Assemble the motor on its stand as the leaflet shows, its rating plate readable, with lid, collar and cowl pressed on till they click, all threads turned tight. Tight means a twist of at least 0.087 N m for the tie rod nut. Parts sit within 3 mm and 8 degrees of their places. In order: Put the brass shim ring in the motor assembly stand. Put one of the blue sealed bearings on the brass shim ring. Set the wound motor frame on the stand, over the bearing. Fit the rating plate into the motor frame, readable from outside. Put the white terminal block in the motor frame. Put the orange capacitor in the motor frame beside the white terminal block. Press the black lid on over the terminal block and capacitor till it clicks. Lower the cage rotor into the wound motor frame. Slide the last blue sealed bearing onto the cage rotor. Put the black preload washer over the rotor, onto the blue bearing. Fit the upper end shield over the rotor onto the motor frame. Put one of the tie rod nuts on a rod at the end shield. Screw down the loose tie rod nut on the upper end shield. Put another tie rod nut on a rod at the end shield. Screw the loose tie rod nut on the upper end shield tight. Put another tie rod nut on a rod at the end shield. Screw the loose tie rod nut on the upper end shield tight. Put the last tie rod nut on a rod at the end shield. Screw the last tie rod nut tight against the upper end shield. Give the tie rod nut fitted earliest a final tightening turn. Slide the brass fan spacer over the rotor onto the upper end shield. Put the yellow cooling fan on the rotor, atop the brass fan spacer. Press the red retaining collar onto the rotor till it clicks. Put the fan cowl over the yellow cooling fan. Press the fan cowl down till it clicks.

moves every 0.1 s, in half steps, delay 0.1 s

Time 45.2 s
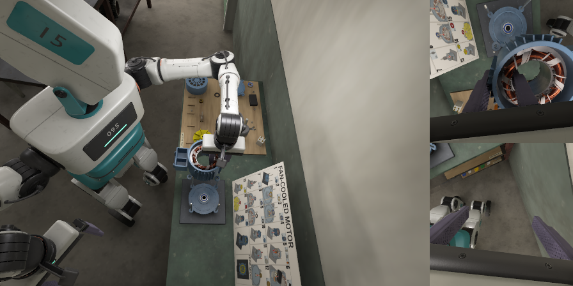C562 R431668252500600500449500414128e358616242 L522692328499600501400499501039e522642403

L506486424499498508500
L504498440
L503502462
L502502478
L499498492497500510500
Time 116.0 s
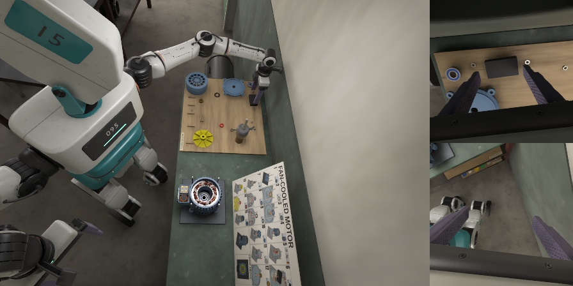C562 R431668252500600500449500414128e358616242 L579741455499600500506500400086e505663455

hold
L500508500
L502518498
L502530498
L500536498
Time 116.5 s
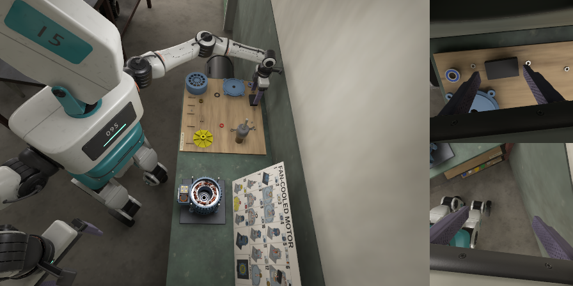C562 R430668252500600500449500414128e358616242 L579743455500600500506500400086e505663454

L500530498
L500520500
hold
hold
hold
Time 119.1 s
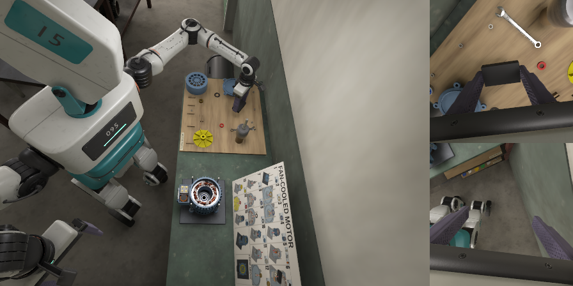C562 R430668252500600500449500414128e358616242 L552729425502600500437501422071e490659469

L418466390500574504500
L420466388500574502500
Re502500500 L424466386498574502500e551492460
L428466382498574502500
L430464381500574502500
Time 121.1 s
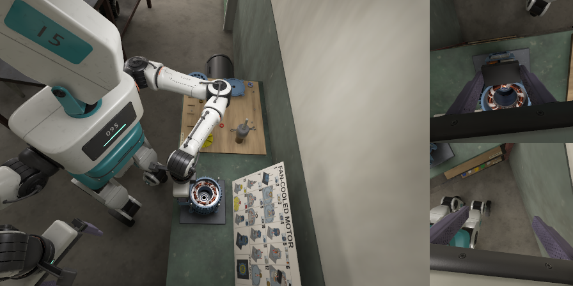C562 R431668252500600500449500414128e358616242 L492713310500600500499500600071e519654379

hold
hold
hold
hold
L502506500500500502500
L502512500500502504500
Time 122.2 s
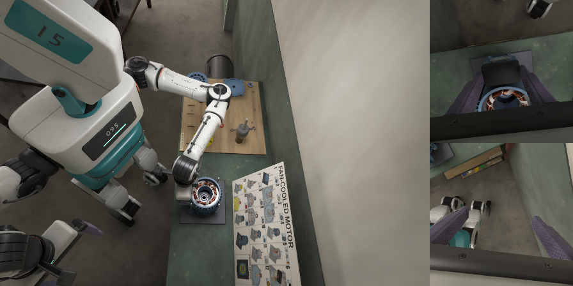C562 R431668252500600500449500414128e358616242 L492721310497600501500499600071e520658380

L500520500e502504502
L500528500e500504500
L500534502e500512500
L502536502
L502540502
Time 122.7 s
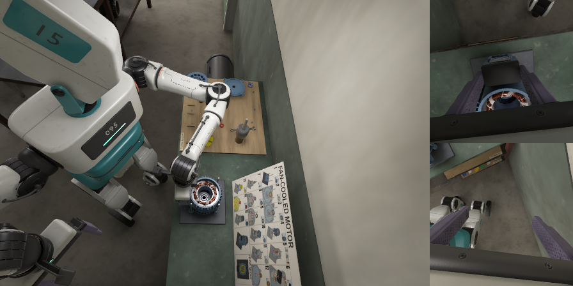C562 R430668252500600500449500414128e358616242 L492722310498600500500500600071e520658380

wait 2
L502528500
L502516500
L500504500
L500492500
L500490500
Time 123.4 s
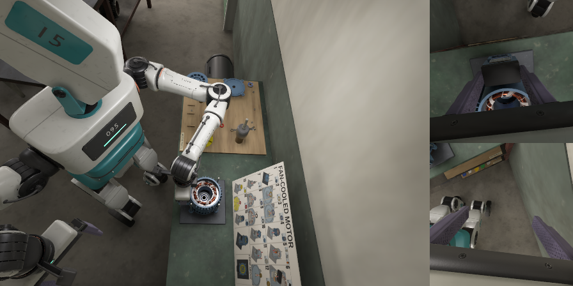C562 R430668252500600500449500414128e358616242 L492722310498600500500500600071e520658380

hold
hold
hold
L500496500
L500500500500500502510
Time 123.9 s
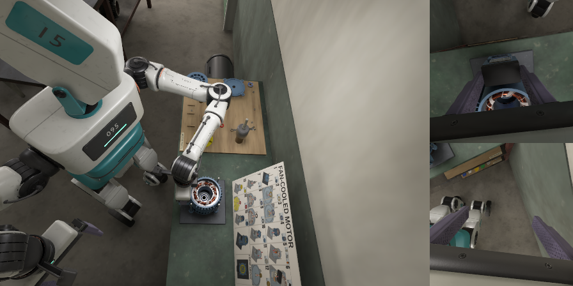C562 R431668252500600500449500414128e358616242 L492722310498600500500500600071e520658380

hold
hold
hold
hold
hold
hold
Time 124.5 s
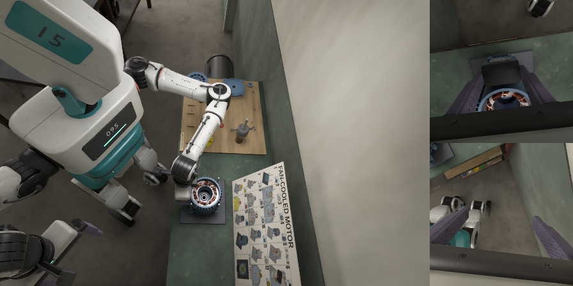C562 R430668252500600500449500414128e358616242 L492722310498600500500500600079e520658380

hold
L500500502
L500490502
L500476502
L504456504
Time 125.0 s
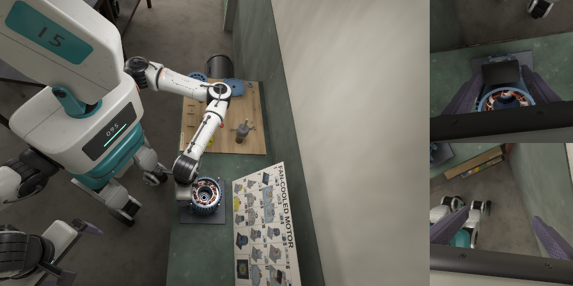C562 R431668252500600500449500414128e358616242 L492721310497600500500500600081e520658381

L509440511502496500500
L520438526502490500500
L535446543500484500460
L550462562500476500460e515482573
L561478577500470500460e514488589
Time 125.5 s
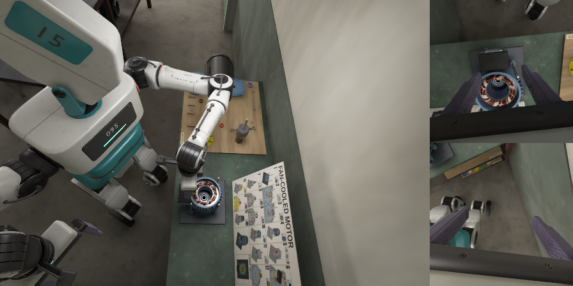C562 R430668252500600500449500414128e358616242 L497706315497600500493500600081e521651386

L566488581500468498500
L566492583502470498460
L566492583502470500477
L566490583502468500500
L566490583502468498500
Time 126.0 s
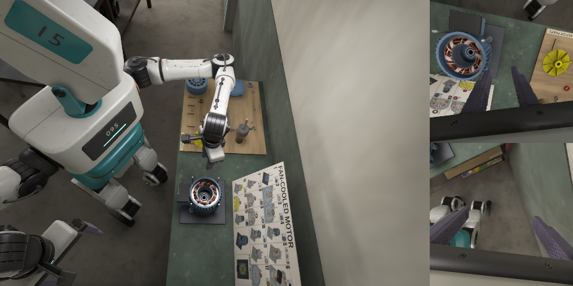C562 R430668252500600500449500414128e358616242 L515702338498600499464500593041e523651412

L566490583500468498500e482498577
L568490583500468498500e479496573
L568490583502468500500e480502561
L566492583502468500500e478504557
L566492583502470498500
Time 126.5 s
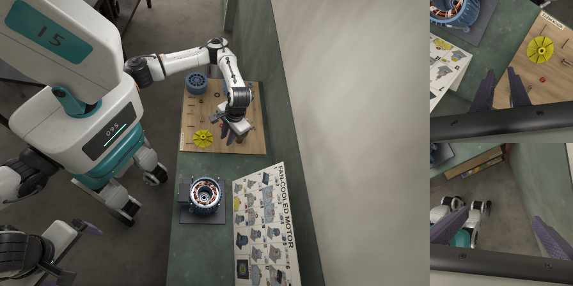C562 R430668252500600500449500414128e358616242 L534699361498600498437500578026e518651433

L568490583502470498500
L564492579502470498500
L557494570500472498500
L548496560500478498500
L533498541502484498500
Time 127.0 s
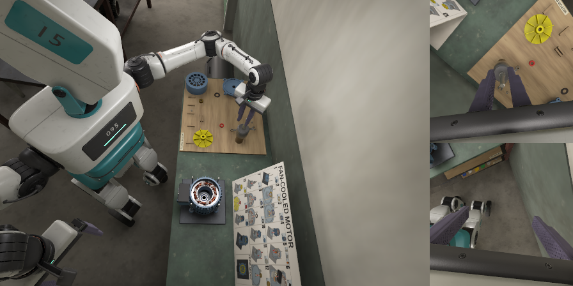C562 R431668252500600500449500414128e358616242 L550697381499600499419500558026e513653444

L517500521502492500500
L507500509
hold
hold
hold
hold
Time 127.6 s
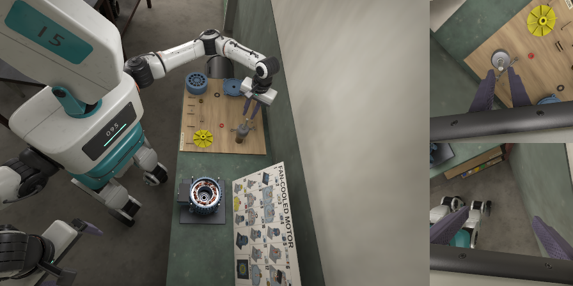C562 R431668252500600500449500414128e358616242 L556696389500600499413500550026e512653445

L500508498500498498500
L500520496
L500534498502500500500
L500542498e498504504
L500544498
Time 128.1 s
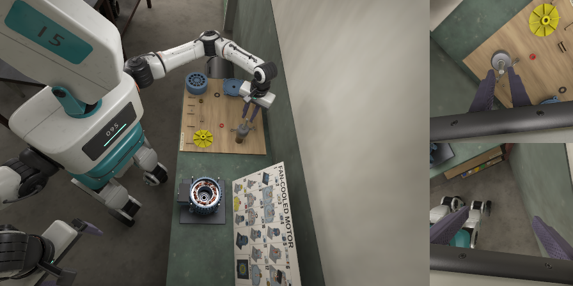C562 R431668252500600500449500414128e358616242 L556702389500600500413500549026e512654446

L500540498
L500532500
L502520500
L500510500
hold
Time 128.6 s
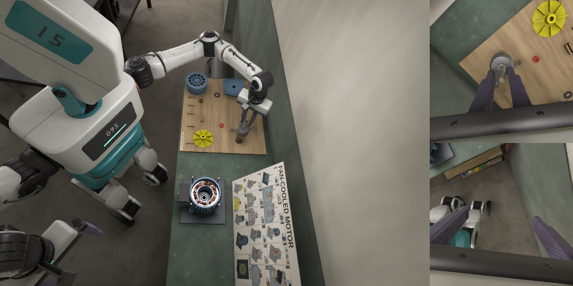C562 R431668252500600500449500414128e358616242 L556711389500600500413500549026e511656447

hold
hold
L500500500500500500474
hold
hold
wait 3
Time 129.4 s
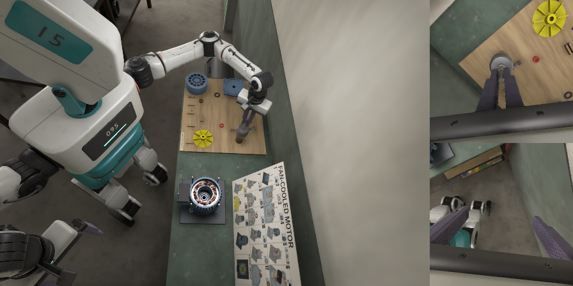C562 R431668252500600500449500414128e358616242 L556711389500600500413500549011e511656447

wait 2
L502494500
L502488500
L500468500
L500444498
L498418498
L496398494500502498500
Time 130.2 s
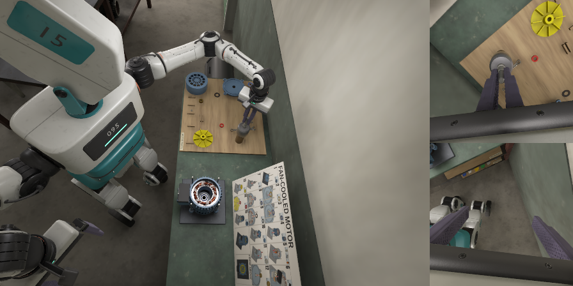C562 R431668252500600500449500414128e358616242 L557706389500600500413500549011e511655446

L491398483498504498500e510464477
L482410467498508498500e508456475
L470428446500516498500e506444468
L459444427500520500500e505438462
L452454416500524500500e505444456
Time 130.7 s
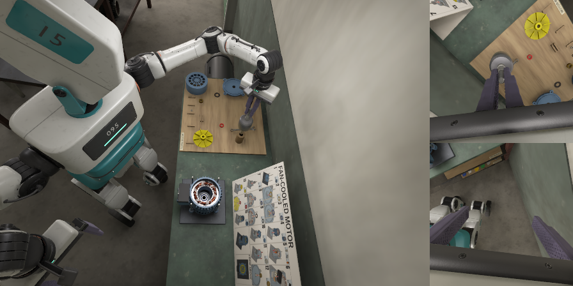C562 R431668252500600500449500414128e358616242 L553683382500600500417500556011e514644439

L450458412500526498500e506452450
L448460410498526498500e506456444
L449462408498526500500e502454440
L449462408500526500500e499452432
L449460408500526500500e497460428
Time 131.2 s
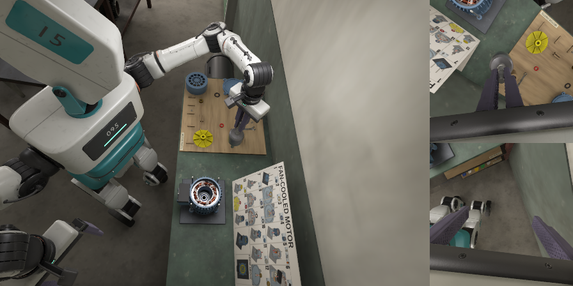C562 R431668252500600500449500414128e358616242 L541675360500600500431500572011e516631424

L448460410500526498500e498470424
L448462410498524498500e494472421
L450472412500524500500e490476421
L450484414500524500500e488484423
L454506418500524500500e491498429
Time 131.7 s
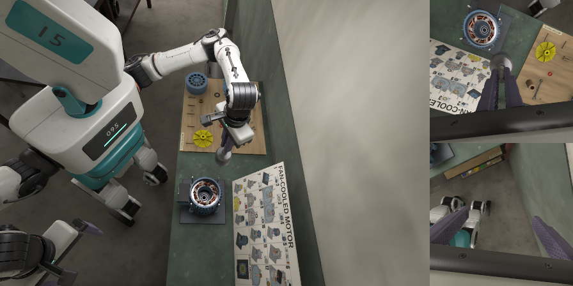C562 R431668252500600500449500414128e358616242 L527667334500600500451500587011e514622402

L457524423498522500500e493506437
L463536435500518500500e494510447
L470536450500516500500e495512458
L480524466500510500500e498512472
L489508481500504500500e497504484
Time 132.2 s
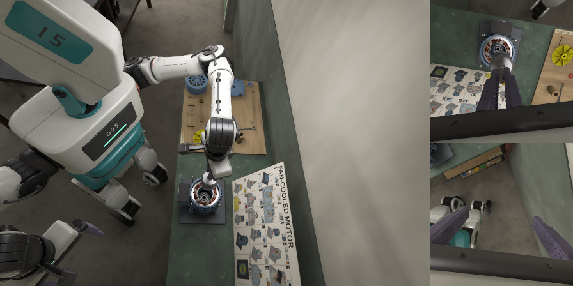C562 R431668252500600500449500414128e358616242 L515674313500600500470500595011e513624385

L494498494500502500500e496498494
Le498498500
hold
hold
hold
hold
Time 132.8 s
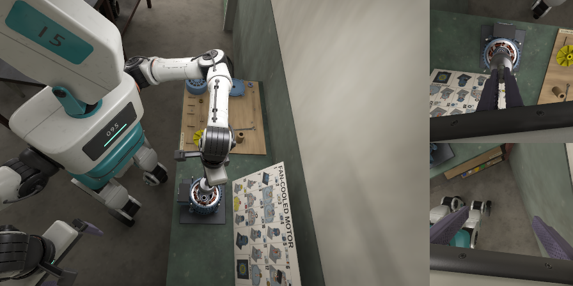C562 R431668252500600500449500414128e358616242 L513678310500600500474500596011e513625383

hold
L498490502
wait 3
L498498500
L498506500
L500516502
L500522502
L498532502e508514505
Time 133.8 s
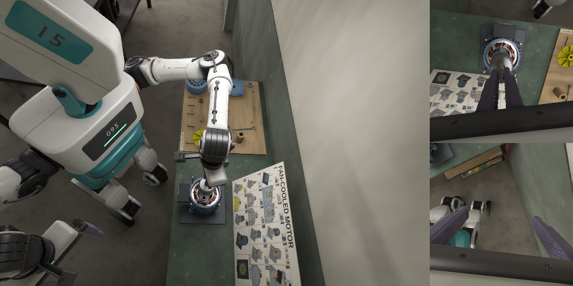C562 R431668252500600500449500414128e358616242 L513681310500600500474500596011e514627384

L498540500e508514505
L498550500e510520505
L498554502e510524503
L500548502e508520503
L498540500e506518500
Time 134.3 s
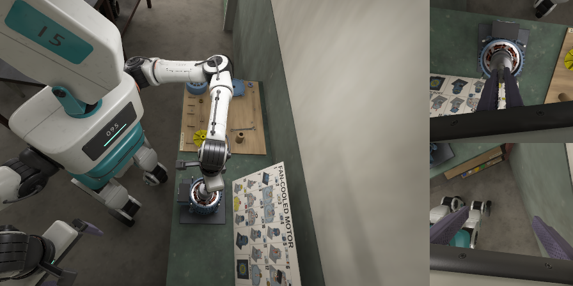C562 R431668252500600500449500414128e358616242 L513695310500600500473500596011e516633385

L498536500e506518498
L498538502e506518500
L500532500e504514500
L498524500e502510498
L498512500e500504498
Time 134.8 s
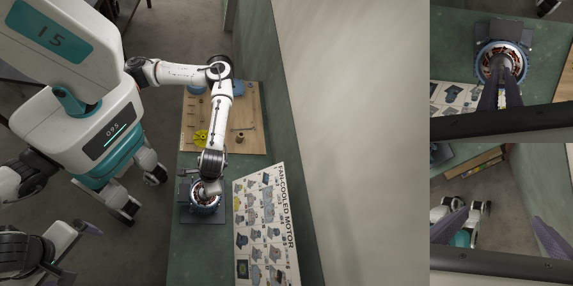C562 R431668252500600500449500414128e358616242 L513708310500600500474500596011e518639385

L498504502e500502500
hold
hold
hold
L500492500
hold
